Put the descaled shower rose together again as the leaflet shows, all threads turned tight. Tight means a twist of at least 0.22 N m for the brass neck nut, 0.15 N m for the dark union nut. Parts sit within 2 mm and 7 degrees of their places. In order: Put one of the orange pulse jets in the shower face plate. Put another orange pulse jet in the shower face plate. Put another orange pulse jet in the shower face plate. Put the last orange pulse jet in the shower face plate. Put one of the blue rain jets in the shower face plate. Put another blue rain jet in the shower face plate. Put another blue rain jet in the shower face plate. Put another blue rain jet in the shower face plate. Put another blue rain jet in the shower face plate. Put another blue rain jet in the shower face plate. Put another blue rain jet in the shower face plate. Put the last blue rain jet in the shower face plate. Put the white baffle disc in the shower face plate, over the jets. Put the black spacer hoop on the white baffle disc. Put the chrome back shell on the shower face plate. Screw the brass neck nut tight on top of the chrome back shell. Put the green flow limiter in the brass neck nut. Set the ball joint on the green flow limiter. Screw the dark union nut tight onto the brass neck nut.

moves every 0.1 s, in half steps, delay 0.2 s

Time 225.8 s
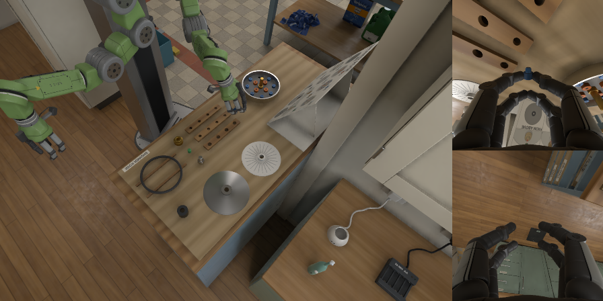C560 R347706369494599487591500458036t518474646i518526647m482526647r482474647e392672437 L512720430543590491521500598010t518514646i518487646m482495646r482506646e465686505

L464496499489502450500
L466494497490502458500
L470498498490502468500
L478502499495500481500
L486508502499500492500
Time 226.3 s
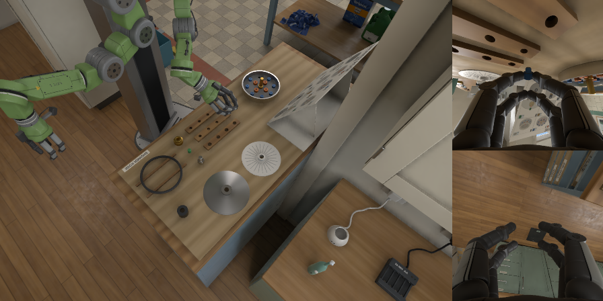C560 R347706369494599487591500458036t518474646i518526647m482526647r482474647e392672437 L504718428576563482523500597010t518514646i518487646m482495646r482506646e452694515

L492504501
L498502502500500500500
hold
hold
hold
hold
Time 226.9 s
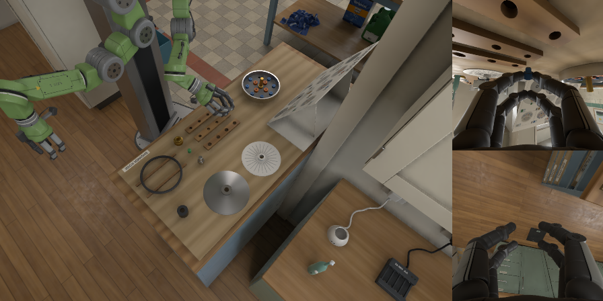C560 R347706369494599487591500458036t518474646i518526647m482526647r482474647e392672437 L501719428580558481523500597010t518514646i518487646m482495646r482506646e450695516

L500500502
hold
L502500502
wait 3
L500510500
L500520500
L498520502
L496514501
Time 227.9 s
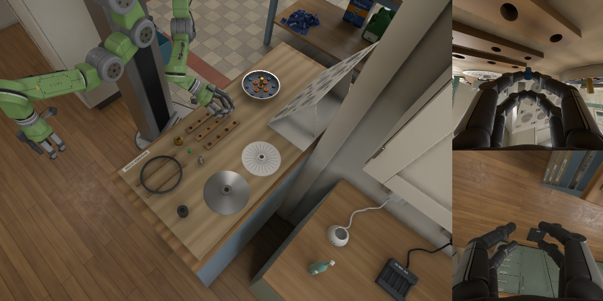C560 R347706369494599487591500458036t518474646i518526647m482526647r482474647e392672437 L501721428580558482523500597010t518514646i518487646m482495646r482506646e450695516

L495510503
L495506503
hold
L498502502
hold
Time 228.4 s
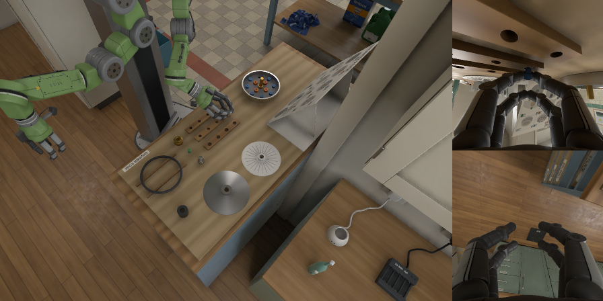C560 R347706369494599487591500458036t518474646i518526647m482526647r482474647e392672437 L500724428580558481523500597010t518514646i518487646m482495646r482506646e449695517

hold
hold
L500498502t500494498i500509497m500508497r500492497
Lt501500500i500501500m500501500r500499500
Lt500501500i500499500m500499500r500501500
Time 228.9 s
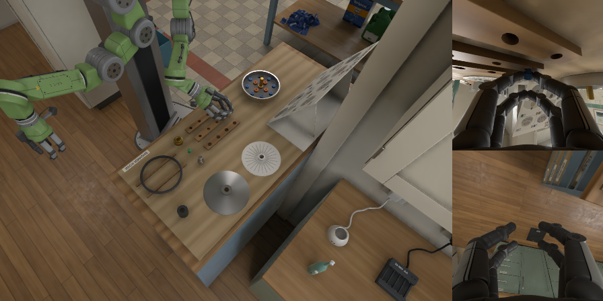C560 R347706369494599487591500458036t518474646i518526647m482526647r482474647e392672437 L500725428580558481523500597010t518514646i518487646m482495646r482506646e449695517

L500498502t500501500i500499500m500499500r500501500
Lt500502499i500498499m500498499r500502499
Lt500503499i500497499m500497499r500502499
Lt500507500i500493500m500488500r500512500
L500498502500500502500t500505501i500494501m500488501r500512501
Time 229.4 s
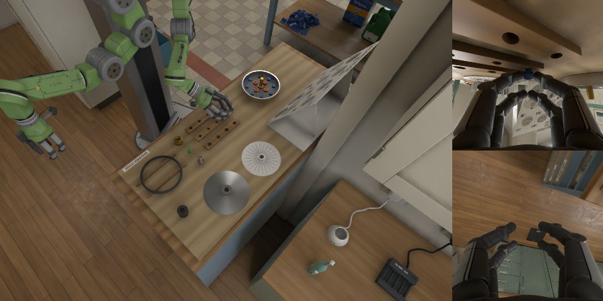C560 R347706369494599487591500458036t518474646i518526647m482526647r482474647e392672437 L500724428580558481523500597016t519517646i518485646m482492646r482508646e449695517

L502494502502500512500t500502501m500490501
L504492503504500525500i500499500
L506490503508500540500t500499500r500502500
L508490501513500550500
L510488499512500554500
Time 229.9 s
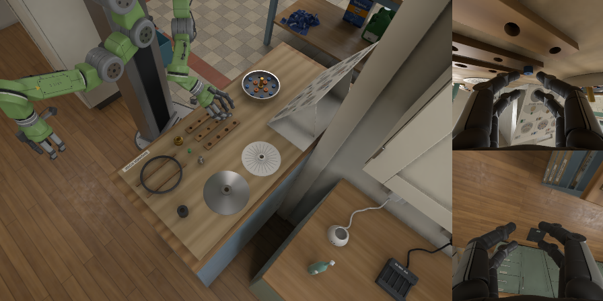C560 R347706369494599487591500458036t518474646i518526647m482526647r482474647e392672437 L500724428572567483523500597026t519521647i518479647m482480647r482520647e450694515

L508492501513500552500
L506494503510500542500
L504492503506500529500
L500494502504500515500
hold
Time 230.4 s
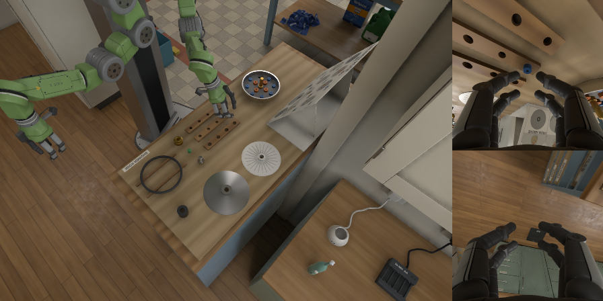C560 R347706369494599487591500458036t518474646i518526647m482526647r482474647e392672437 L501723428537592491523500597026t519521647i518479647m482479647r482521647e460687506

hold
hold
L500502502498512500500
L500502500498524500500
L500502500500534500500
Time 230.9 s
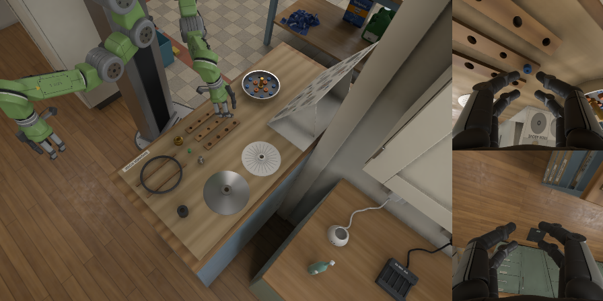C560 R347706369494599487591500458036t518474646i518526647m482526647r482474647e392672437 L501722428533594492524500597026t519521647i518479647m482479647r482521647e462685505

L498502500500542500500
L498504498500540500500
L498504500500530500500
L498508500500516500500
L498514502498506500500
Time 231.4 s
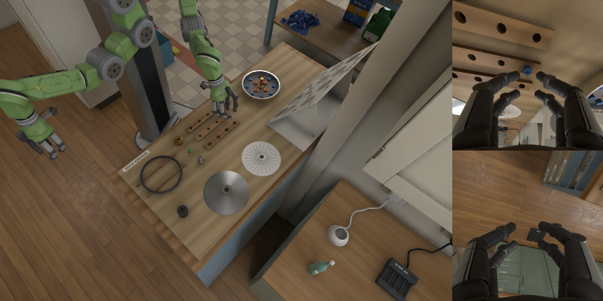C560 R347706369494599487591500458036t518474646i518526647m482526647r482474647e392672437 L501723427529594482553500584026t519521647i518479647m482479647r482521647e462688509

L500516502
L499512504
hold
hold
Lt500494500i500504500m500505500r500495500
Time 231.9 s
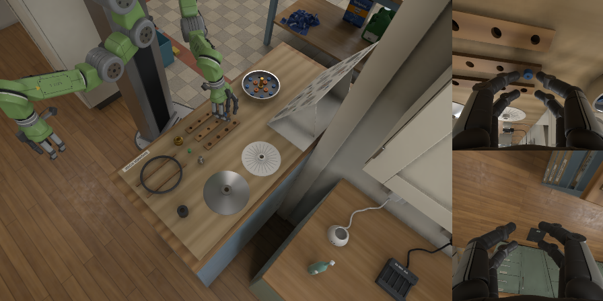C560 R347706369494599487591500458036t518474646i518526647m482526647r482474647e392672437 L501726426528594480558500582026t519521647i518479646m482479647r482521647e462689510

L500500502
Lt500499499m500505500r500495500
L500502502t500500499i500505500m500505500r500495500
Lm500505500r500495500
R502500498 Li500504501m500505500r500495500
R517502482498494502500 Li500505500m500506500r500495500
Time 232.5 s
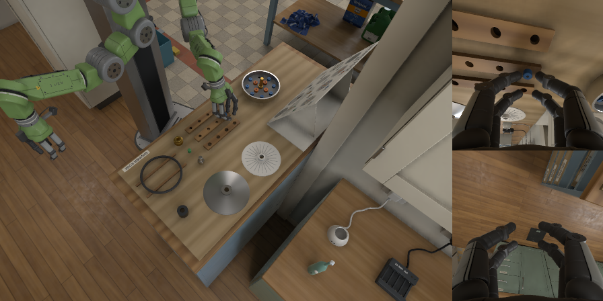C560 R347706369494599487591500458036t518474646i518526647m482526647r482474647e392672437 L501726426528594480558501582021t519520647i518483646m482485647r482515647e462689510

R536502463496488501500 Li500505500m500506500r500495500
R559504440493482503500 Li500506500m500506500r500495500
R580506425492478503500 Li500501500m500503500
R594508421490476503500 L499500504t500495498i500505497m500505497r500495497
R604508424490476503500 L501498504t500492497i500509496m500509495r500491495
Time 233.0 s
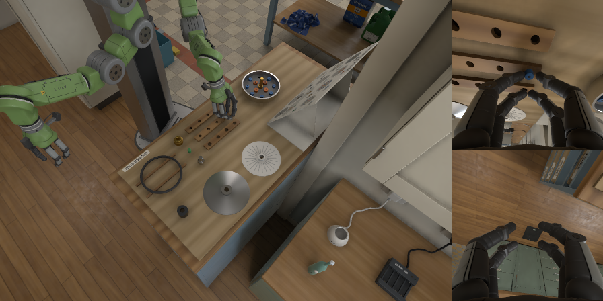C560 R354707361494599484594500465036t518474646i518526647m482526647r482474647e393673434 L501726426528594480558501582017t518520647i518487647m482493647r482508647e462689510

R609506429490476503500 L501494504i500510496m500510495r500491495
R613504433488474500500 L502490502500500500500i500509497m500508496
R615504442488474500500 L499486504t500498500i500505499m500505498r500496499
R619504448490476501500 L497484504
R624502455490476499500 L497480504i500505498
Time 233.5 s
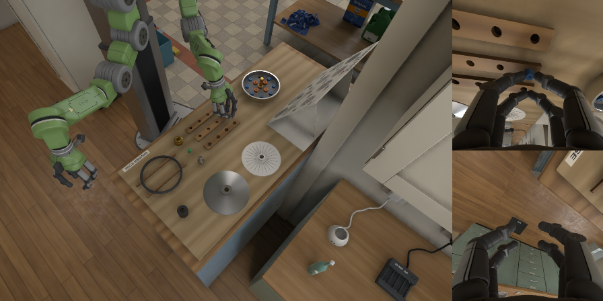C560 R381709341496597475599500487036t518474646i518526647m482526647r482474647e401676426 L501725426528594480558500582012t518517646i518489646m482494646r482506646e462689510

R625502461488476498500e538502485 L499476504t500496499r500495498
R628502470488476498500e538502489 L506472511500504500500
R629500476490476499500e540500492 L515470522500508500500e504498501
R630500484490476497500 L528476546500516500500
R631498491490478497500 L545480567500526500500
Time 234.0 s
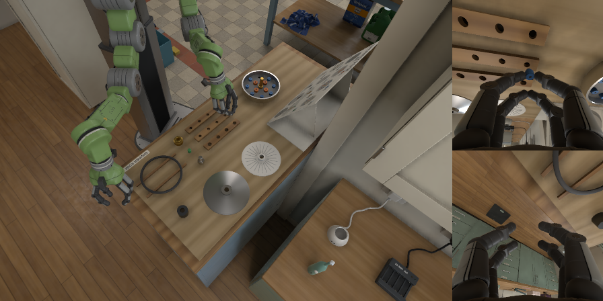C560 R414711328502594467600501508036t518474646i518526647m482526647r482474647e411677422 L501720427528594480558500581012t518518646i518489646m482494646r482507646e462687510

R623500500490480497500 L556486587500540500500t500495498i500507497m500507497r500493497
R613498504490480497500 L565484596500550500500t500494498i500508497m500508496r500492496
R586498506492484497500 L566484602502556500500t500493498i500509497m500509496r500490496
R560498507496490497500 L566482602502558500500i500511495m500511495r500489495
R530498504498494498500 L566482600500558500500t500492497i500512495m500512495r500488495
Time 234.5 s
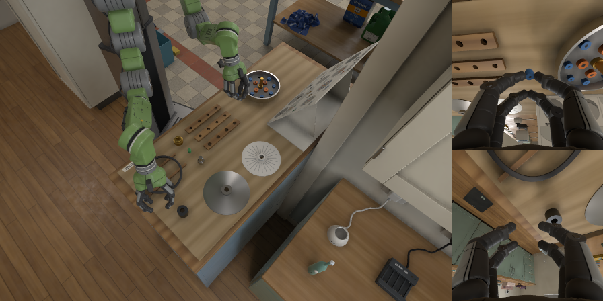C560 R448711325510592461596501527036t518474646i518526647m482526647r482474647e421678421 L513715445521594472579501561012t518517646i518489646m482494646r482506646e466692522

L565482598500554498500i500513494m500513494r500488494
R498498502 L559484593502546498500t500491497i500513495
L553488584502536498500
L541490565500524500500
L528494546500514500500
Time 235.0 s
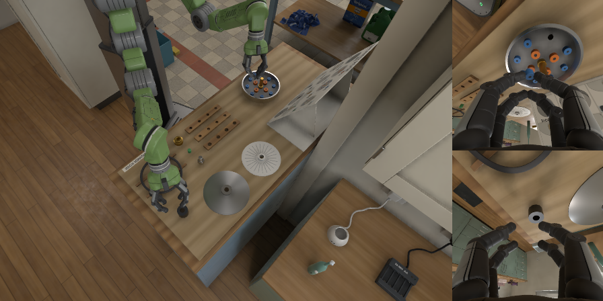C560 R456711326514591460595500532036t518474646i518526647m482526647r482474647e424678420 L530711470505594466599500517011t518517646i518490646m482495646r482506646e474690533

L515496524t500493497i500511495m500511495r500490495
L505498509502502498500t500496498i500507497m500507497r500494497
Lt500497499i500505498m500505498r500495498
Lt500496499
hold
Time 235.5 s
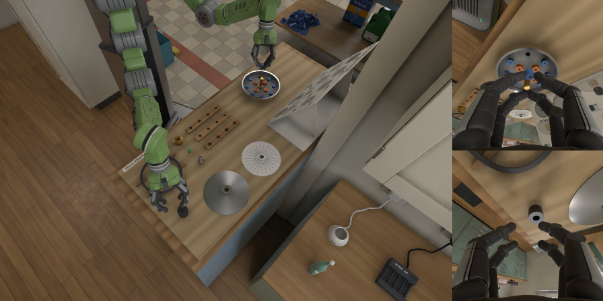C560 R456711326514591460595500532036t518474646i518526647m482526647r482474647e424678420 L537709480501594466600500504011t518517646i518490646m482495646r482506646e477688536

hold
L497520504
L495544503
L494560501
L496562501
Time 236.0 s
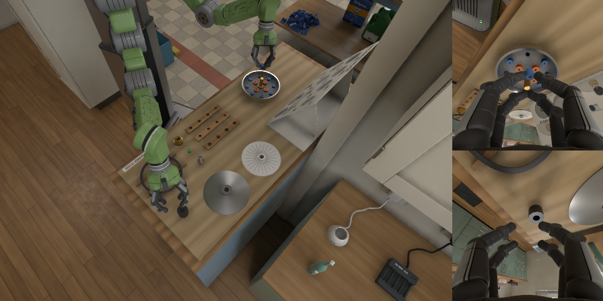C560 R456711326514591460595500532036t518474646i518526647m482526647r482474647e424678420 L537711480502594466600500504012t518517647i518489646m482494646r482507646e477688536

L497552504
L499536504
L500518502
hold
hold
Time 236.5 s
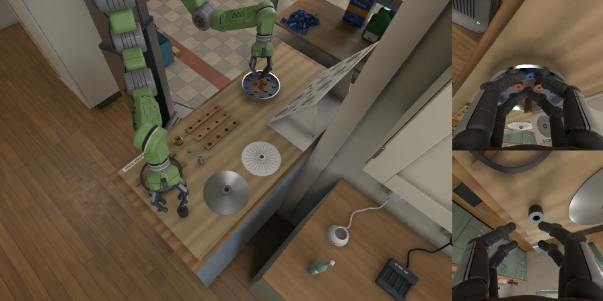C560 R456711326514591460595500532036t518474646i518526647m482526647r482474647e424678420 L536725480501594466600500504012t518517647i518489646m482494646r482507646e473693539

hold
hold
R508494511 L499500504t500497499i500504499m500504499r500496499
R523494522 Lt500499500i500501500m500501500r500499500
R543500537504494501500 Lt500501500i500499500m500499500r500501500
R564506550508488503500 Lt500501500
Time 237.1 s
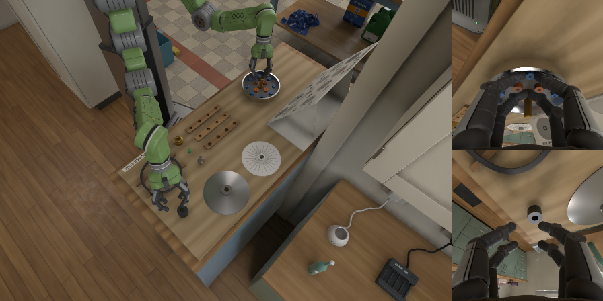C560 R457711327514591460595500532036t518474646i518526647m482526647r482474647e424678421 L536726480502594466600500504013t518517647i518489647m482494647r482507646e473694539

R580510562509482505500 L498500502t500502499i500498499m500498499r500502499
R591514572513476506500 Lt500503500i500497500m500497500r500503500
R596516576517472507500 Lt500506500i500492500m500493500r500507500
R598516577517470509500 L499496504t500510500i500484500m500483500r500516500
R598516577517470510500 L497486504t500514500i500476500m500479500r500520500
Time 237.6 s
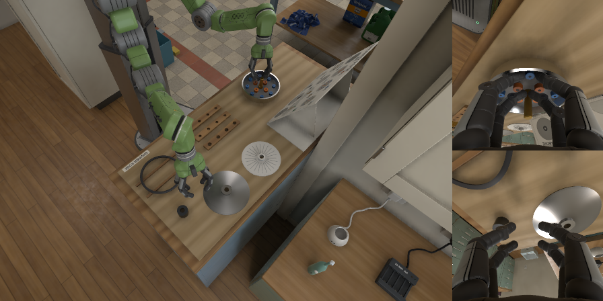C560 R477714342515594470589500546036t518474646i518526647m482526647r482474647e430678424 L536726480502594466600500504018t518521646i518487646m482491646r482510646e473694539

R598516577518468513500 L499474504t500515500i500471499m500478500r500521500
R600514577518468513500 L506464511500504500500t500509500i500478499m500486500
R600514575516468512500 L519456525504510501500t500502500i500495500
R600516575512470512500 L535452550514530500500t500498500i500504501
R598516575510474512500 L549450568523548497500i500507501
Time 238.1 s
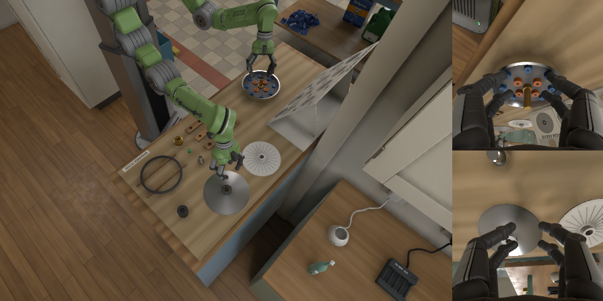C560 R503719362509599489572501569036t518474646i518526647m482526647r482474647e444672424 L537720482501594466600500502066t518539647i518457645m482466646r482534646e474692538

R591514570509478509500 L552448572525552496500
R578512562507482507500 L547454567523548495500t500499500
R554512544505488505500 L533470553515532496500
R532512529 L517486533507516497500i500501500
R512508514 L506496517
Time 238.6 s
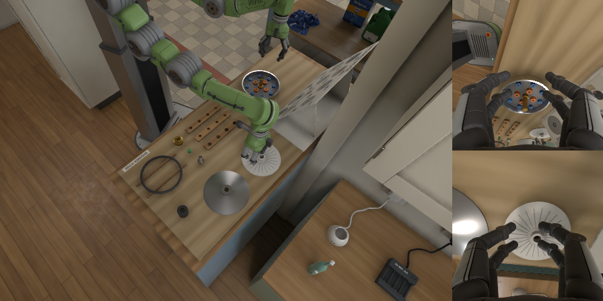C560 R527724380500600499556501583036t518474646i518526647m482526647r482474647e462664425 L549708498494599485593500464057t518536647i518463646m482465646r482536646e486676537

L501498506
R498498500
hold
hold
hold
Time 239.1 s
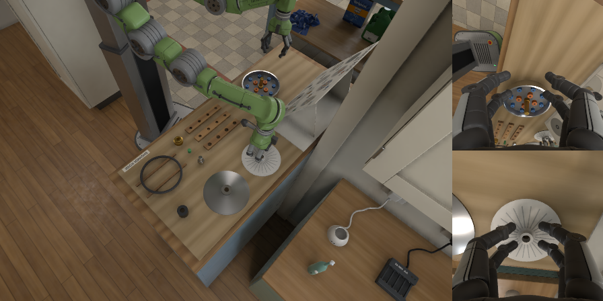C560 R530725382500600500555500583036t518474646i518526647m482526647r482474647e466662425 L551708501494599487592500461056t518536647i518464646m482465646r482536646e487673537

hold
R496498501 L496498501
R494498501
hold
L498498500
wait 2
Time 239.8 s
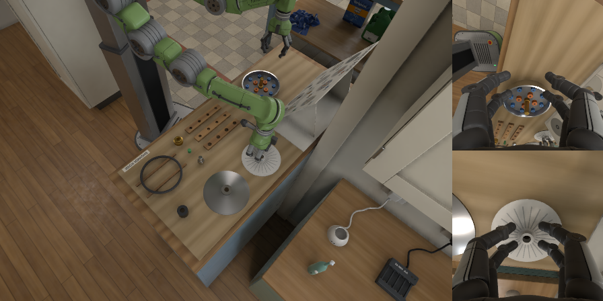C560 R530725382500600500555500583036t518474646i518526647m482526647r482474647e465662425 L551708501494599487592500461056t518536647i518464646m482465646r482536646e487673537

R496516499t500505500i500495500m500495500r500505500 Lt500506500i500495500m500494500r500506500
R494530499 Lt500511500i500489500m500488500r500511500
R496524501i500495500m500495500r500505500 Lt500516500i500484500m500484500r500516500
R498506502t500505500i500495500m500495500r500505500 Lt500512500i500487500m500487500r500513500
Ri500495500m500495500r500505500 Lt500507500i500492500m500492500
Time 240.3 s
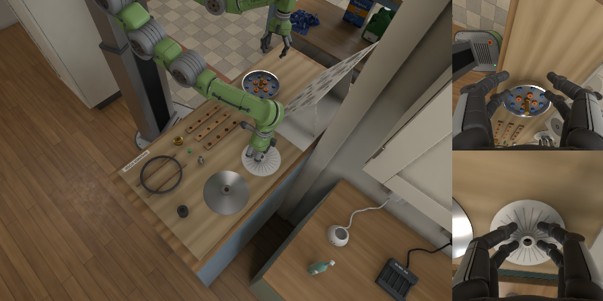C560 R529729381500600500555500583029t518477646i518523647m482523647r482477647e465663425 L551708501494599487592500461066t518542647i518459647m482459647r482541646e487673537

Rt500504500i500495500m500499500r500501500
R498500502t500504500i500495500
Rt500504500i500495500
Rt500504500i500494499
Rt500504501i500494500
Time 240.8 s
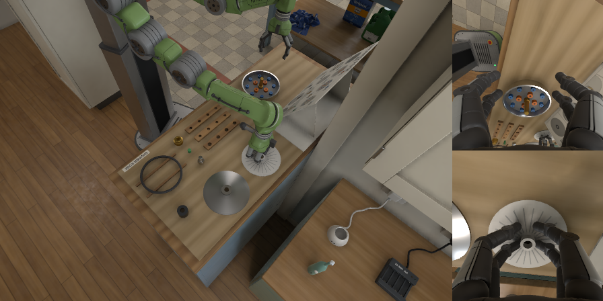C560 R530730381500600500555500583016t518484646i518516647m482520647r482480647e465664425 L551708501494599487592500461091t518554647i518447647m482447647r482554646e487673537

Rt500504500i500495500
Rt500505500i500495500
Rt500506500i500495500
Rt500505500i500496500
Rt500502498i500496498m500494498r500506498
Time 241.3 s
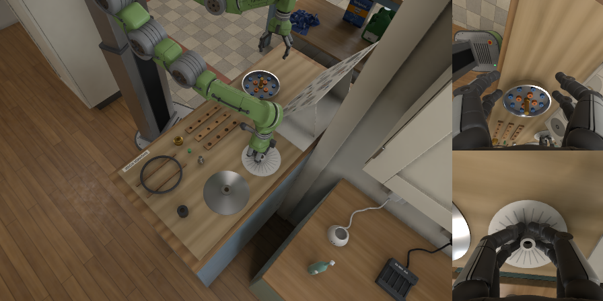C560 R530730381500600500555500583002t518490647i518508647m482521647r482479647e465664425 L551708501494599487592500461091t518554647i518447647m482446647r482554646e487673537

Rt500508495i500487493m500484494r500516494
Rt500514492i500479487m500476490r500524490
Rt500515492i500478487m500474489r500526489
Rm500475489
R498496502
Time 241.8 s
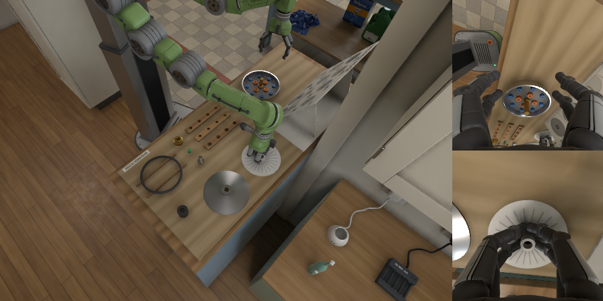C560 R530730381500600500555500583000t518494646i518504645m482519646r482481646e465664425 L551708501494599487592500461091t518554647i518447647m482446647r482554646e487673537

R498486502
R498474502500498500500
R497456506t500511494i500483491m500479492r500521492
R494444513500496500500t500504498i500493497m500489497r500511497
R487442534500494500500t500499500i500499500m500495499r500505499
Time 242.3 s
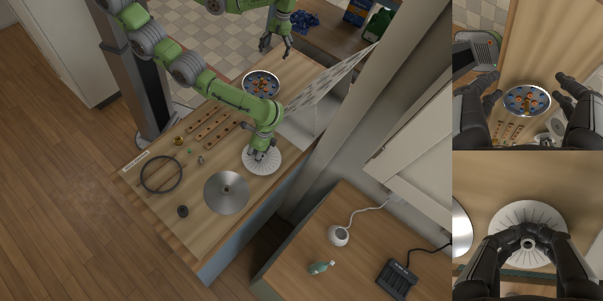C560 R529727381500600500555500584000t518494645i518504645m482519646r482481646e465663425 L551708501494599487592500461091t518554647i518447647m482446647r482554646e487673537

R480450558500492500500i500499499
R470466585500488500500t500500499i500499499
R465478604502484502500
R461486616502482502500
R463486620502480502500t500504499i500495498m500490497r500510497
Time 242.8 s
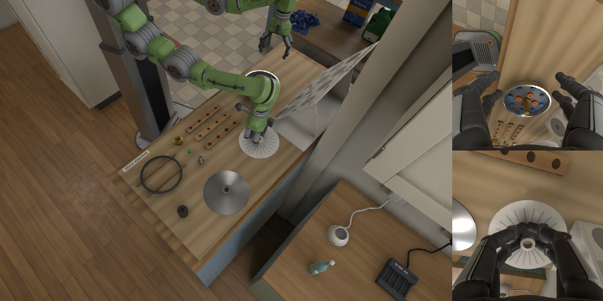C560 R525715395501600499548500588000t518492646i518505646m482520647r482480647e460665432 L551708501494599487592500461091t518554647i518447647m482446647r482554646e487673537

R462488622502480502500t500510496i500486493m500481493r500519493
R466486622502480502500t500511495i500485492m500480492r500520492
R473486619502480502500t500503499i500495498m500491497r500509497
R484486613502480502500t500499500i500500499m500495498r500505498
R495486604502482500500i500500499
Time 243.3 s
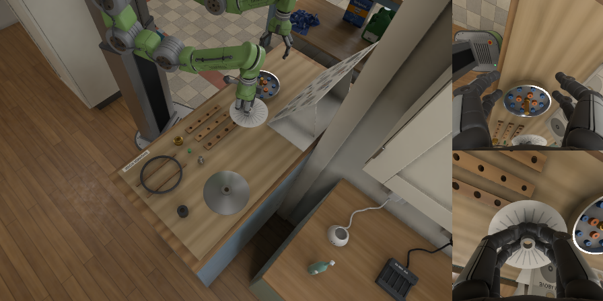C560 R516711426501600499532500595000t518493645i518504645m482519647r482481647e446670449 L551708501494599487592500461091t518554647i518447647m482446647r482554646e487672537

R504486596502484500500i500499499e498484530 Le502502498
R518484587502484500500t500504498i500495498m500490497r500510497
R531484579502486502500t500510495i500486493m500481493r500519493
R546484573500488500500t500515493i500480489m500474489r500526489
R559482569500488498500t500508497i500489495m500483494r500517494
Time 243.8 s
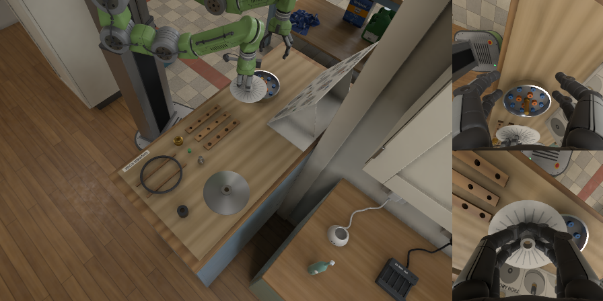C560 R518707452500600500516500599000t518492645i518505645m482519647r482481647e443668458 L551708501494599487592500461091t518554647i518447647m482446647r482554646e488673537

R558492563502488498500t500499500i500499500m500494498r500506498e556478520 Le502502498
R551506552502490500500t500498500i500501501m500495499r500505499
R532524533500494498500i500501500
R514532516500496498500r500506498
R501524504t500507497i500491496m500486495r500514495
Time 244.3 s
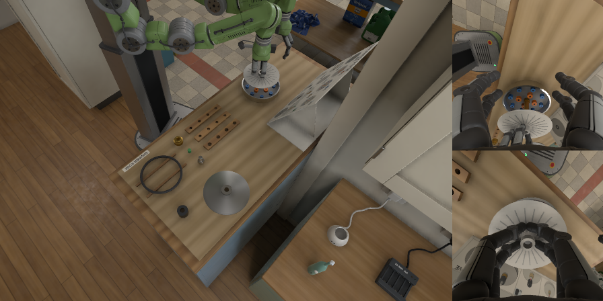C560 R532706468499600500507500600000t518491645i518505645m482520647r482480647e456663464 L551708501494599487592500461091t518554647i518447647m482446647r482554646e488673537

Rt500513494i500483490m500477490r500523490
R496500497t500514493i500481489m500474489r500526489
Rt500507497i500490495m500484494r500516494
Rt500499500i500501500m500494498r500506498
Rt500498501i500502501m500495499r500505499
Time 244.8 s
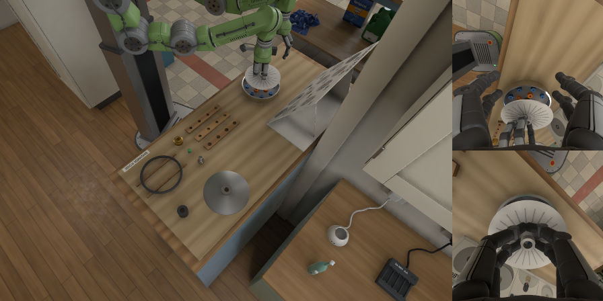C560 R533711469500600500505500600000t518493644i518504644m482519646r482481646e458665465 L551708501494599487592500461091t518554647i518447647m482446647r482554646e487673537

Rt500498500
R498498498
Rt500507497i500491496m500486495r500514495
Rt500513494i500482490m500477490r500523490
Rt500514493i500481489m500474488r500526488
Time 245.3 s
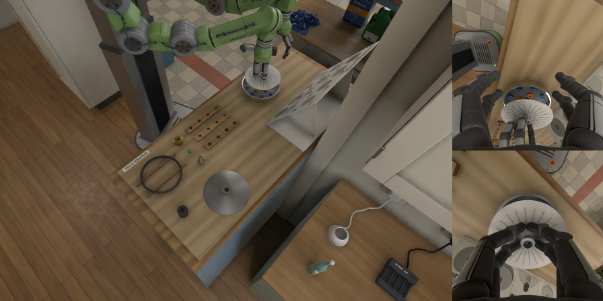C560 R533711469500600500506500600000t518491645i518506645m482520647r482480647e458665465 L551708501494599487592500461091t518554647i518447647m482446647r482554646e488673537

Rt500507497i500490495m500483494r500516494
Rt500499500i500500501m500494498r500506498
R496498499t500498501i500502501m500495499r500505499
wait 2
Rt500506497i500492496m500487495r500514495
Rt500513494i500483491m500478491r500522491
Rt500514493i500480489m500474489r500526489
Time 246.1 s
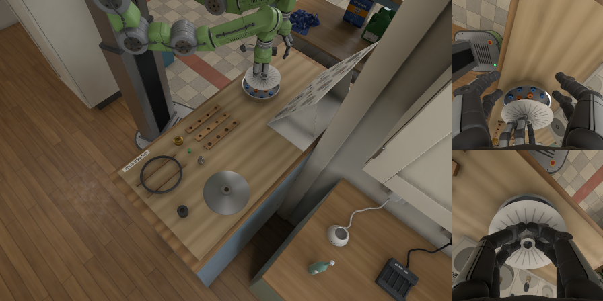C560 R533711469500600500506500600000t518492644i518504644m482519647r482481647e458665465 L551708501494599487592500461091t518554647i518447647m482446647r482554646e488673537

Rt500507497i500490495m500483494r500516494
Rt500499500i500500501m500494498r500506498
Rt500498501i500502501m500495499r500505499
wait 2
Rt500506497i500492496m500487495r500513495
Rt500513494i500483491m500478491r500522491
Rt500514493i500480489m500474489r500526489
Rt500510496i500486493m500480492r500520492
Rt500502499i500496498m500490497r500510497
Rt500498501i500501501m500495499r500505499
R498500500t500498500i500501500
R496504499501500504500i500501500
R496506499501500506500t500505498i500494497m500488496r500512496
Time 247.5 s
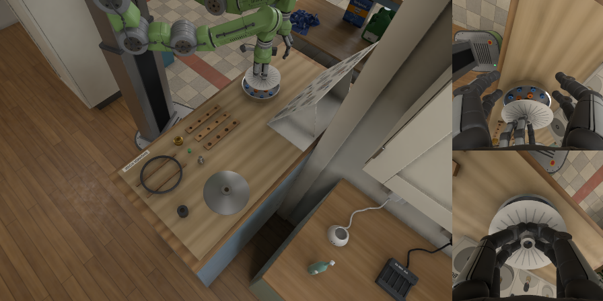C560 R533711469500600500506500600000t518491645i518505645m482520647r482480647e458665465 L551708501494599487592500461091t518554647i518447647m482446647r482554646e488673537

R498508500501500504500t500512495i500484492m500478491r500521491
R498510500t500514493i500481489m500474488r500526488
R496514499t500508496i500488494m500481493r500519493
R496518499t500500499i500498499m500492497r500508497
R496524499t500498501i500502501m500495499r500505499
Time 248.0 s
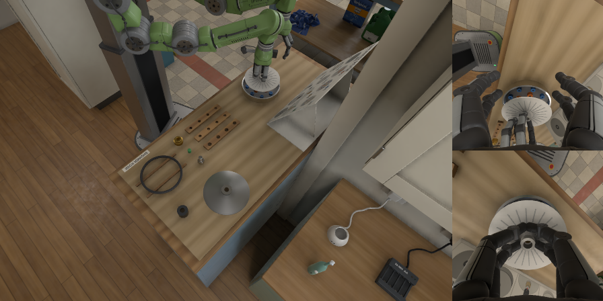C560 R533713469496600501505499600000t518493644i518504644m482519646r482481646e459665465 L551708501494599487592500461091t518554647i518447647m482446647r482554646e488673537

R498528500
R498528500
R498526500t500505498i500494497m500487496r500513496
R496522499t500511494i500484492m500478491r500522491
R498514500t500514492i500481488m500474488r500526488
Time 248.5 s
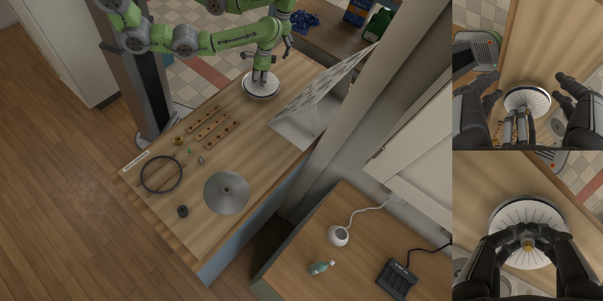C560 R533721469496600501506499600000t518491645i518506645m482520647r482480647e459669465 L551708501494599487592500461091t518554647i518447647m482446647r482554646e488673537

R496508499t500508496i500488494m500481492r500519492
R498504500t500501500i500499500m500492497r500508497
Rt500498501i500502502m500495499r500505499
Rt500498500m500495498
Ri500501500
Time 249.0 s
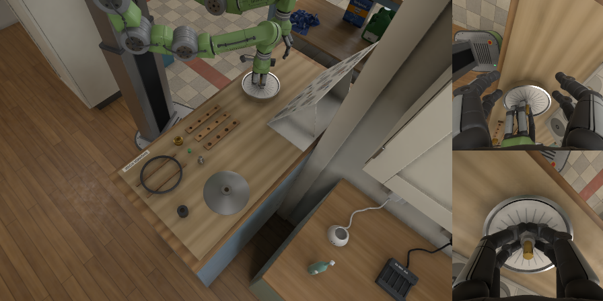C560 R533724469496600501506499600000t518492645i518505645m482519647r482481647e458671465 L551708501494599487592500461091t518554647i518447647m482446647r482554646e488673537

Rt500505498i500493497m500488496r500513496
Rt500512495i500484491m500479491r500522491
Rt500514494i500481489m500475489r500525489
Rt500506498i500492496m500485495r500514495
Rt500498501i500501501m500495499r500505499
Ri500502501
Ri500501500r500505498
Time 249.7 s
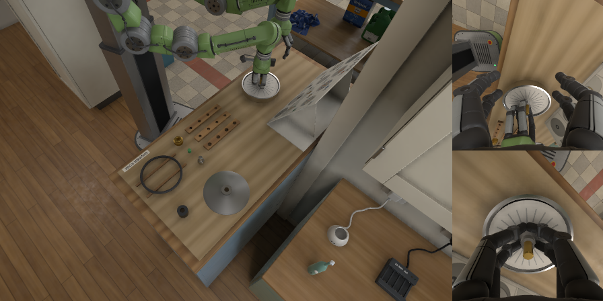C560 R533724469496600501506499600000t518493644i518504644m482519646r482481647e458671465 L551708501494599487592500461091t518554647i518447647m482446647r482554646e488673537

Rt500501499i500498498m500492497r500507497
Rt500508496i500488494m500483493r500517493
Rt500514493i500480489m500474489r500525489
Rt500512494i500483491m500477490r500523490
Rt500504498i500494497m500487495r500513495
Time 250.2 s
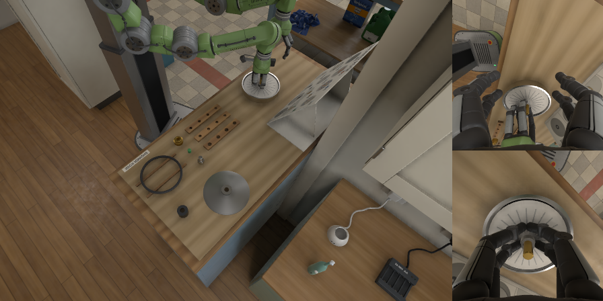C560 R533724469496600501506499600000t518492644i518505644m482519646r482481647e458671465 L551708501494599487592500461091t518554647i518447647m482446647r482554646e488673537

Rt500498501i500502501m500495499r500505499
Ri500502501m500495499
hold
Rt500501499i500498499m500492497r500508497
Rt500508496i500489495m500483494r500517494
